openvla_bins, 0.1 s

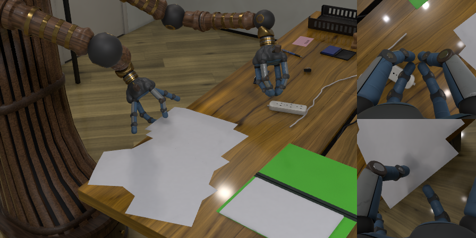R -76 -6 1916, 59 81 5, -58 38 72, 46, tips 0 -33 179, 146 0 158, 0 33 179, -146 0 157. L 369 -106 1851, 12 99 -8, -61 1 -79, 15, tips 0 17 179, 17 0 179, 0 -17 179, -18 0 179. Base. Camera 998, -2 -85 -52

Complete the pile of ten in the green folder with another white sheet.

134 127 125 129 126 128 50 128 129 128 128 128 128 128 126 128 128 128 128 128 128 128 128 128 128 19 128 128 128 128 128 128 128 128 128 128 128 128 128 128 128
